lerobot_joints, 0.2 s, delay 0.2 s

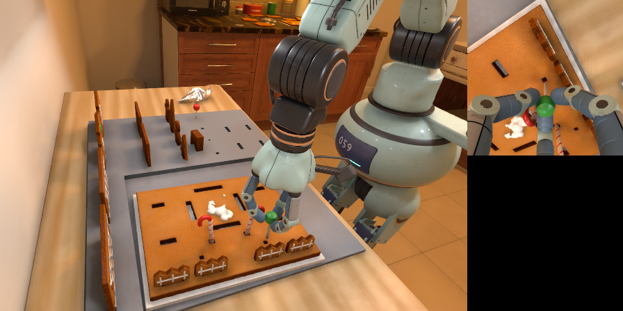R joints -24 39 95 -3 41 -1, 481 223 95, 0 0 -100, 88 47 0, 16, tips 0 -15 146, 14 7 146, -15 9 146. Torso joints 311. Base. Camera 706 514 447, -36 -75 -55, -92 37 10
{"j1.pos": -24.5, "j2.pos": 39.2, "j3.pos": 95.4, "j4.pos": -3.3, "j5.pos": 40.8, "j6.pos": -1.2, "grip.pos": 11, "thumb_x.pos": 0.0, "thumb_y.pos": -14.8, "thumb_z.pos": 145.8, "index_x.pos": 13.5, "index_y.pos": 7.5, "index_z.pos": 145.6, "middle_x.pos": -14.7, "middle_y.pos": 8.7, "middle_z.pos": 145.5, "t1.pos": 310.8, "forward.pos": 0.0, "left.pos": 0.0, "turn_left.pos": 0.0}

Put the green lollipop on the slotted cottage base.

{"j1.pos": -24.6, "j2.pos": 39.9, "j3.pos": 95.3, "j4.pos": -4.2, "j5.pos": 40.6, "j6.pos": -0.3, "grip.pos": 0, "thumb_x.pos": 0.0, "thumb_y.pos": -8.6, "thumb_z.pos": 142.8, "index_x.pos": 5.5, "index_y.pos": 4.5, "index_z.pos": 141.6, "middle_x.pos": -6.0, "middle_y.pos": 4.3, "middle_z.pos": 141.6, "t1.pos": 310.8, "forward.pos": -0.1, "left.pos": 0.0, "turn_left.pos": 0.0}
